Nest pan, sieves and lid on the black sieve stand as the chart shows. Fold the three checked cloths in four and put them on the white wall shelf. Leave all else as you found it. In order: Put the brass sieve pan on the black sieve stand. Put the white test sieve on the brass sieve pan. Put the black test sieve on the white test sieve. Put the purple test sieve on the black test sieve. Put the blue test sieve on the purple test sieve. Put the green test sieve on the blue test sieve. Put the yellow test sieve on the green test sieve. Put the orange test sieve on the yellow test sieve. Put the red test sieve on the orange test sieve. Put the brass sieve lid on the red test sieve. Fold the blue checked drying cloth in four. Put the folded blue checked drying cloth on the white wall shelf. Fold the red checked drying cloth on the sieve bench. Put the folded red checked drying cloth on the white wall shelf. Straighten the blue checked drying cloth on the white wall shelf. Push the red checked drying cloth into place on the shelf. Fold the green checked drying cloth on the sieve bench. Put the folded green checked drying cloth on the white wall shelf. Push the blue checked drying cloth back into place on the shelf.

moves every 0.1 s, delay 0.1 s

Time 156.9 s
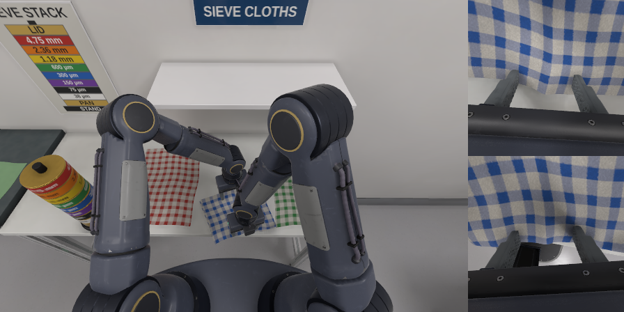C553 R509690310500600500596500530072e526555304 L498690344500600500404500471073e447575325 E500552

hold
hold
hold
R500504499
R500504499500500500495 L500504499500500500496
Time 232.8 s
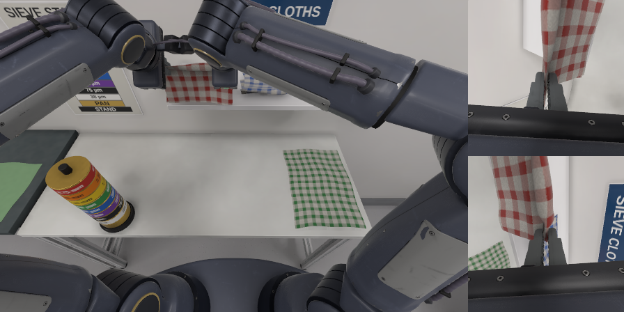C553 R495570368500565576500424565006e558537277 L459570368500565576500576435005e421538255 E500552

R501500535503500500500 L501500534503500500500
R501500534503500500500 L500501534503500500500
R501501535503500500500 L500501535503500500500
R501501535503500500500e491511523 L500500535503500500500
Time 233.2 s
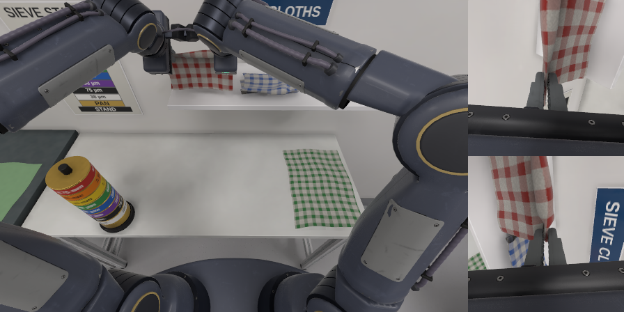C553 R495571384500562578500422562006e553540286 L459571384500562578500578438005e424538268 E500552

R501500534503500500500e491512524 L501500535503500500500
R501500535503500500500 L501500535503500500500
R500500534503500500500 L500501534503500501500
R500500535503500500500 L500500535503500500500
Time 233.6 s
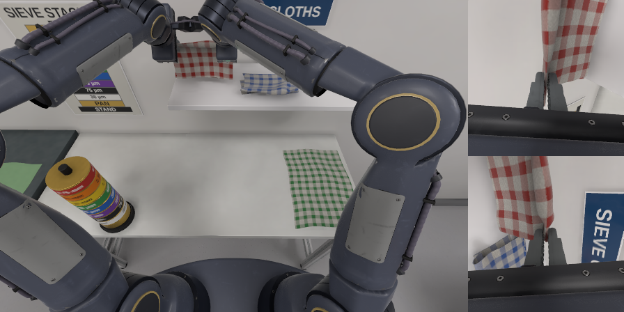C553 R495572402500559581500419559006e547547298 L459572402500559580500580441005e428542284 E500552

R501501533503500500500 L500500533503499500500
R501501526503500501500 L501500525
R501499517 L501499517502500500500
R501498507 L501498508
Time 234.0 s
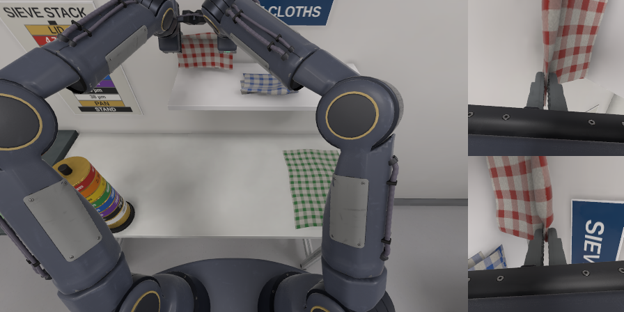C553 R495573414500557582500418557006e543552304 L459572414499557582500582443005e431546292 E500552

hold
hold
R501499499
L500500499
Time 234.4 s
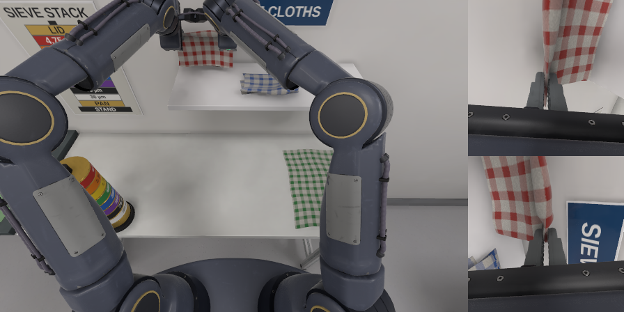C553 R495572416500556583500417556006e542554306 L459572416500556583500583444005e431547295 E500552

hold
hold
hold
hold
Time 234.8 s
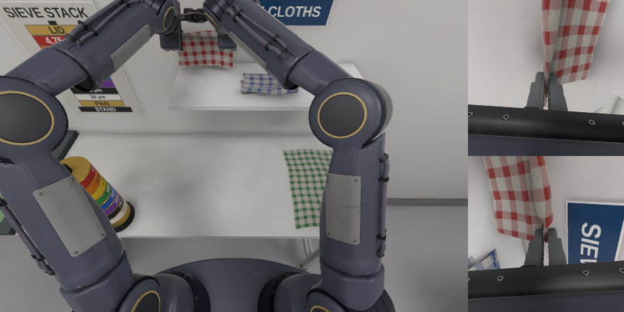C553 R495572417500556583500417556006e542554306 L459572416500556583500583444005e431547294 E500552

hold
hold
hold
hold
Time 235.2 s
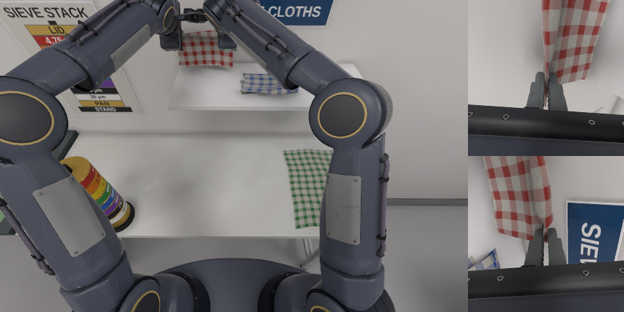C553 R495572417500556583500417556006e542554306 L459572416500556583500583444005e431547294 E500552

hold
hold
hold
hold
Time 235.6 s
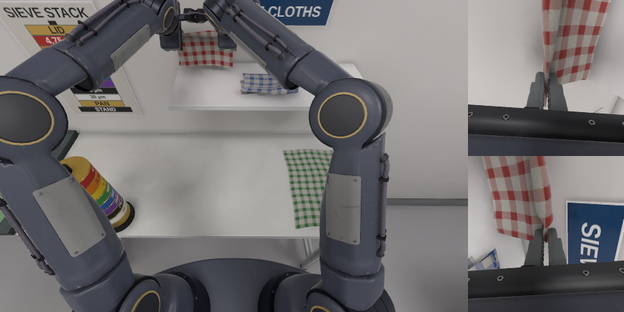C553 R495572417500556583500417556006e542554306 L459572416500556583500583444005e431547294 E500552

R500502495501500499500 L501502495501500500500
R500506492502500499500 L501505491502500500500
R500508487502500500500 L500508487502500500500
R501510485502500501500 L501510485502500500500
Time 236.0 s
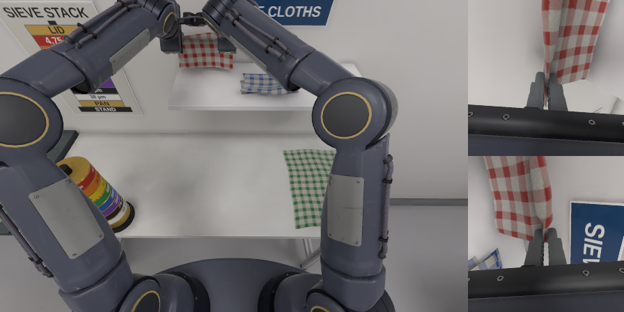C553 R495574415500555584500416555006e544551303 L459574414500555584500584445005e430545291 E500552

R501511484503500500500 L501511484503500500500
R501511483503500500500 L501510484503500500500
R500510483503500500500 L500510483503500500500
R501510484503500500500 L501510483503500500500
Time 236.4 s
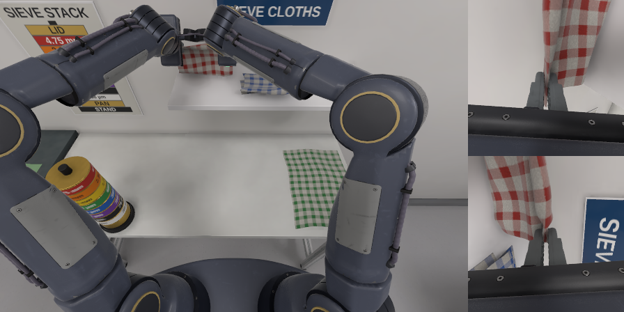C553 R495579409500552586500414552006e546548299 L459579409500552585500585448005e429543286 E500552

R501510484503500500500 L501510484503500500500
R501511483503500500500 L501511484503500500500
R500511483503500500500 L500511483504500500500
R500510483503500500500 L501510483504500500500
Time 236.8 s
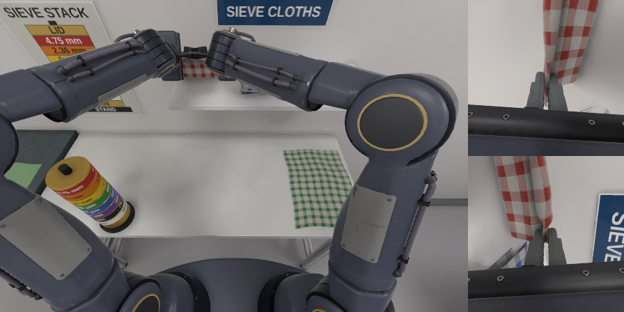C553 R495583402500547588500412547006e548544294 L459584402500548588500588452005e429540279 E500552

R501510483503500500500 L501510483503500500500
R501510483503500500500 L500510483503500501500
R500510484504500500500 L500510483503500500500
R500510483504500500500 L501510483503500500500
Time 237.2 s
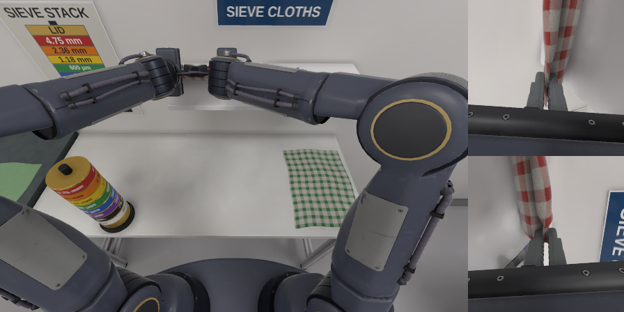C553 R495588395500543590500410543006e549542289 L459588395500543590500590457005e429538274 E500552

R500510483503500500500 L501509484503500500500
R501510483503500500500 L500510484503500500500
R501510483503500500500 L500511483504500500500
R501509484503500500500 L501510484504500500500
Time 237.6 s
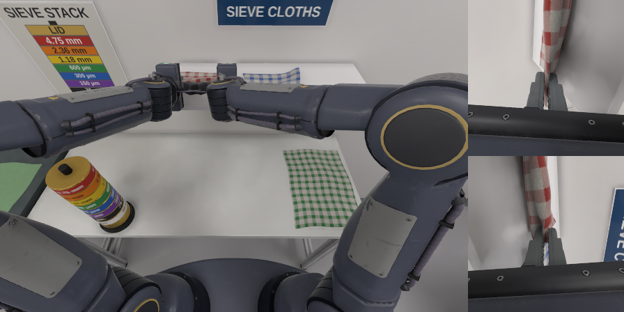C553 R495594387500538593500407538006e549540285 L459594387500538593500593462005e427538269 E500552

R500507488503500500500 L500507487
R500505491502500500500 L500504491502500500500
R501503495 L501502495
hold
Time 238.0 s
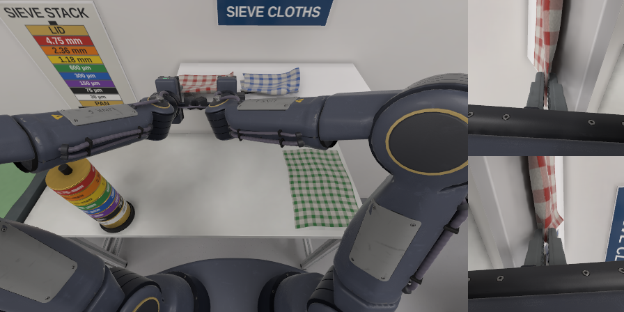C553 R495597383500534594500406534006e549539284 L459597383500534594500594466005e426538268 E500552

R501499499
hold
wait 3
R501499498
hold
